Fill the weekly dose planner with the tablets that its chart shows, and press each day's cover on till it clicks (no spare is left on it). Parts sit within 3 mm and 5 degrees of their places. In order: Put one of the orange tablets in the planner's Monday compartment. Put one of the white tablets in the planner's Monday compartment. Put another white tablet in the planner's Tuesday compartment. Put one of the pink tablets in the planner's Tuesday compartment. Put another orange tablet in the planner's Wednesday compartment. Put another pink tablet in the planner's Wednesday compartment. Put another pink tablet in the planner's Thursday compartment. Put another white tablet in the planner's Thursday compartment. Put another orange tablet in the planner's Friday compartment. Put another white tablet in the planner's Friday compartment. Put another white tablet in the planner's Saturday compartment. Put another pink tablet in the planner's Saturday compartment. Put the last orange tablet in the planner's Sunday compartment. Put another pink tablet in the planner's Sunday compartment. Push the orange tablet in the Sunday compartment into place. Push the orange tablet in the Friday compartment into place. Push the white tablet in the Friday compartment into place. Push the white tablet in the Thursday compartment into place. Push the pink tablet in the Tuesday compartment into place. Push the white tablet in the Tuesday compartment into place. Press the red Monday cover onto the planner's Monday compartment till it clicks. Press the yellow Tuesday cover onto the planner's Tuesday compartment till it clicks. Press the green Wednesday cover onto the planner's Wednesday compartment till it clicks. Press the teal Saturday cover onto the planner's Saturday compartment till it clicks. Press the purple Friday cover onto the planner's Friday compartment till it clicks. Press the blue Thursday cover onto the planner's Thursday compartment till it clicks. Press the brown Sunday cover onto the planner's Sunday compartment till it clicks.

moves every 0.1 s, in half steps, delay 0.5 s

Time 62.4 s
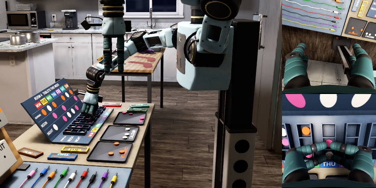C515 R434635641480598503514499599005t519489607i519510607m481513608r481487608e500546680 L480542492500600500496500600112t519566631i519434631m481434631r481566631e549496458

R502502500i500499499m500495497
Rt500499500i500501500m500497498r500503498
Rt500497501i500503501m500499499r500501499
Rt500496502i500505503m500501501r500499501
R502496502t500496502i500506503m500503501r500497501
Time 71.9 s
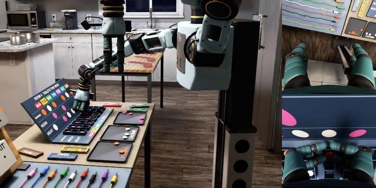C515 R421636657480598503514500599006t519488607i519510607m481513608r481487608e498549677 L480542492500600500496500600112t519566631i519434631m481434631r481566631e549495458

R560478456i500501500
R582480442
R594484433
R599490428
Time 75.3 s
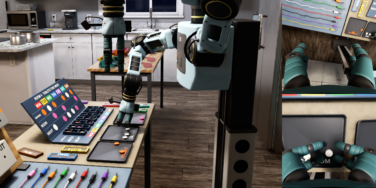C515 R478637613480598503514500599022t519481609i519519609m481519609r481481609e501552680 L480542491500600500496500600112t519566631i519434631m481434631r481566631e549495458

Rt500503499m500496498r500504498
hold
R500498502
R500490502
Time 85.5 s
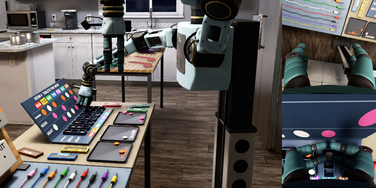C515 R423635672480598502514501599006t519489608i519510607m481513608r481487608e502546682 L480542492500600500496500600112t519566631i519434631m481434631r481566631e549496458

R502498498t500501499i500499499m500496497r500504497
Rm500495497
R502500498i500501500m500497498r500503498
Rt500498501i500503502m500499500r500501500
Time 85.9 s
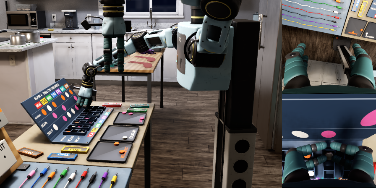C515 R423636672480598503514500599006t519489608i519510607m481513608r481487608e502547681 L480542492500600500496500600112t519566631i519434631m481434631r481566631e549496458

Rt500496502i500505503m500501501r500499501
R502496500t500495502i500505503m500503501r500497501
R502488500i500504501
R506478499t500495500i500505500m500505500r500495500
R520472500
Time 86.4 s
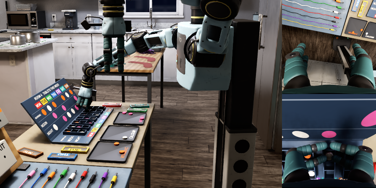C515 R423636672480598503514500599005t519489607i519510606m481513608r481487608e501547681 L480542492500600500496500600112t519566631i519434631m481434631r481566631e549496458

R541472501i500503500
R570476501
R595482504
R611486505
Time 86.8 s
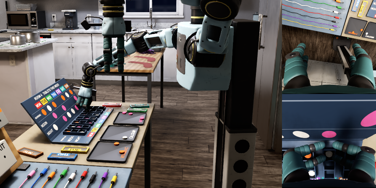C515 R423635672480598503514500599015t519484609i519515609m481516609r481485609e501547681 L480542492500600500496500600112t519566631i519434631m481434631r481566631e549496458

R617492503
R619498503
R619504501
R617512501
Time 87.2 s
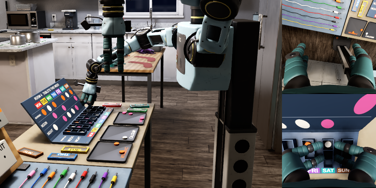C515 R430630672479598503514499599022t519481609i519519609m481519609r481481609e507544686 L480542492500600500496500600112t519566631i519434631m481434631r481566631e549496458

R613520502
R595526502
R570528501
R539520500
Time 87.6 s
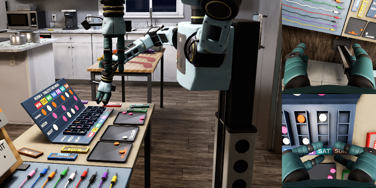C515 R450629673479598504514499599022t519481609i519519609m481519609r481481609e523541695 L480542492500600500496500600112t519566631i519434631m481434631r481566631e549496458

hold
hold
hold
hold
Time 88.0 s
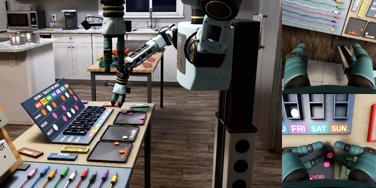C515 R468632673479598504514499599022t519481609i519519609m481519609r481481609e539541699 L480542492500600500496500600112t519566631i519434631m481434631r481566631e548496458

R502510502
R502522502
R502530502
R502528500t500505500i500495500m500495500r500505500
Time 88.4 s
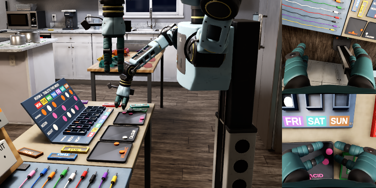C515 R471635673480598503514500599022t519481609i519519609m481519609r481481609e541541699 L480542492500600500496500600112t519566631i519434631m481434631r481566631e548496458

R502520500
R502512500t500505500i500495500m500495500r500505500
R502506500t500501500i500499500m500499500r500501500
R502502500t500501499i500498498m500497498r500502498
Rt500501499i500497498m500496498r500504498
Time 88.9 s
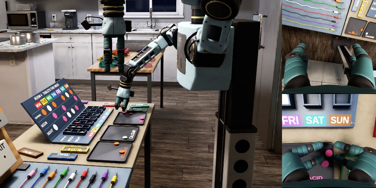C515 R472638673480598503514500599022t519481609i519519609m481519609r481481609e540541699 L480542492500600500496500600112t519566631i519434631m481434631r481566631e548496458

Rt500502499i500496498m500495498
hold
R502500500
R502490500
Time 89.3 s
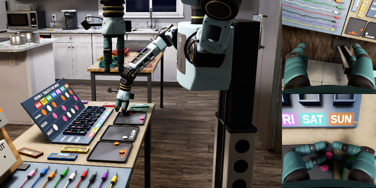C515 R471640673480598503514500599012t519486609i519514609m481515609r481485609e538542699 L480542492500600500496500600112t519566631i519434631m481434631r481566631e548496458

R500480500
R492466500r500504498
R481458496
R454452494
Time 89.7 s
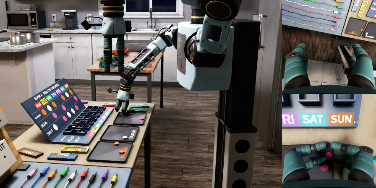C515 R471640673480598503514500599007t519488608i519511607m481515609r481486608e538542699 L480542492500600500496500600112t519566631i519434631m481434631r481566631e548496458

R428452491
R408462489e430496488
R399476487
R397494487t500502500i500499500m500497499r500503499
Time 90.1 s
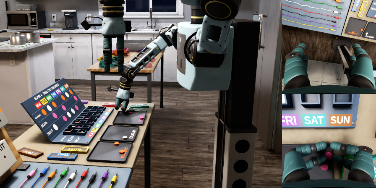C515 R471639673480598503514500599006t519488608i519510607m481515609r481486609e539541699 L480542492500600500496500600112t519566631i519434631m481434631r481566631e548496458

R401508489t500499501i500502502m500501501r500498502
R418520489t500500501i500499501m500499501r500500501
R441526492t500500501i500502502m500501502r500499502
R469526497i500501501m500501501
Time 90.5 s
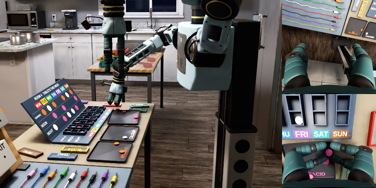C515 R460630672480598503514500599006t519488608i519510607m481512608r481488608e533541698 L480542492500600500496500600112t519566631i519434631m481434631r481566631e548495458

R487522499
R500514500
hold
hold
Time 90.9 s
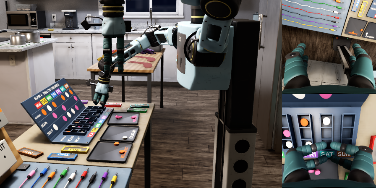C515 R443631670481598503514500599006t519488608i519510608m481511608r481489608e518542693 L480542492500600500496500600112t519566631i519434631m481434631r481566631e549495458

R502500500
hold
R503496497t500494500i500506500m500506500r500494500
R517484492500498500500t500492500i500508500m500508500r500492500
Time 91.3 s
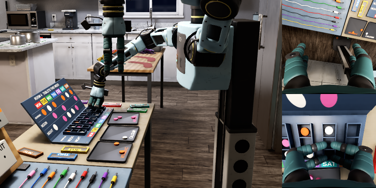C515 R439635669480598503514500599006t519489609i519511609m481511609r481489609e513544690 L480542492500600500496500600112t519566631i519434631m481434631r481566631e549495458

R535470482500494500500
R567464467500488500500
R594468451500484500500
R612486441500482500500
R614506441498482500500
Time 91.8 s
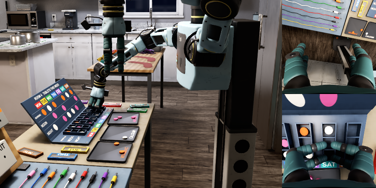C515 R439635670480598503514500599007t519488609i519511609m481512609r481488609e513544690 L480542492500600500496500600112t519566631i519434631m481434631r481566631e549495458

R596524451498484498500
R570534462498486498500
R539526479
R518514490
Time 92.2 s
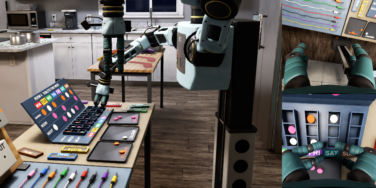C515 R448630665479598502508499600022t519481609i519519609m481519609r481481609e521542694 L480542492500600500496500600112t519566631i519434631m481434631r481566631e549495458

hold
R504500499
hold
R502502500
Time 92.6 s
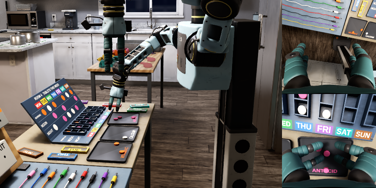C515 R465633656479598500498500600022t519481609i519519609m481519609r481481609e529542697 L480542492500600500496500600112t519566631i519434631m481434631r481566631e548495458

R502512500
R502522500
R502528500
R502526500t500505500i500495500m500495500r500505500
R502520502e485500495
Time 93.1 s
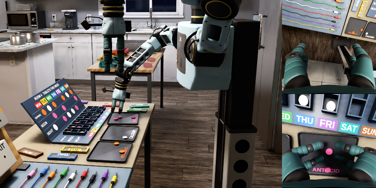C515 R467635654479598499497500600022t519481609i519519609m481519609r481481609e529542697 L480542492500600500496500600112t519566631i519434631m481434631r481566631e548495458

R502512500t500505500m500495500r500505500
Rt500504500i500496500m500495500r500505500
Rt500501499i500498499m500498499r500503499
R502500500t500501499i500497498m500497498r500503498
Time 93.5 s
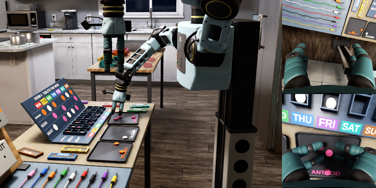C515 R467638654479598499497500600022t519481609i519519609m481519609r481481609e528543696 L480542492500600500496500600112t519566631i519434631m481434631r481566631e548495458

Rr500503497
Rt500502499i500497499m500496498r500504498
hold
R502490500
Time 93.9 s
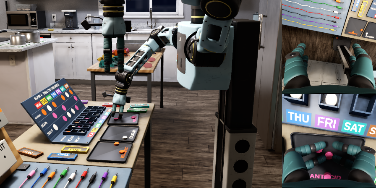C515 R467641654479598499497500600011t519487609i519514609m481514609r481486609e526543696 L480542492500600500496500600112t519566631i519434631m481434631r481566631e548495458

R500478502
R489462506500504500500
R474452514500508500500
R443448531500512500500
R414452547502516500500
